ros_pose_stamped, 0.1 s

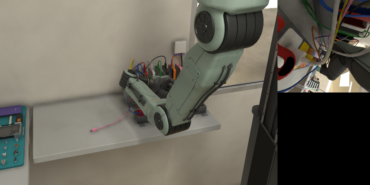R 71 -548 928, -87 30 -39, -30 -95 -7, 0, tips 22 48 130, 26 61 131, 8 54 75, -14 51 67. Camera 285 672 1612, -2 -88 -47, -100 2 -1
pose: {position: {x: 0.0713, y: -0.5482, z: 0.9280}, orientation: {x: -0.828, y: 0.105, z: 0.540, w: 0.113}}
gripper: {position: 0.0000}
thumb: {thumb_x: 0.0223, thumb_y: 0.0475, thumb_z: 0.1302}
index: {index_x: 0.0257, index_y: 0.0612, index_z: 0.1313}
middle: {middle_x: 0.0085, middle_y: 0.0539, middle_z: 0.0750}
ring: {ring_x: -0.0140, ring_y: 0.0515, ring_z: 0.0674}

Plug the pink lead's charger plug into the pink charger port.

pose: {position: {x: 0.0713, y: -0.5484, z: 0.9257}, orientation: {x: -0.828, y: 0.105, z: 0.540, w: 0.113}}
thumb: {thumb_x: 0.0242, thumb_y: 0.0639, thumb_z: 0.1200}
index: {index_x: 0.0283, index_y: 0.0461, index_z: 0.1210}
middle: {middle_x: 0.0084, middle_y: 0.0538, middle_z: 0.0751}
ring: {ring_x: -0.0140, ring_y: 0.0514, ring_z: 0.0675}
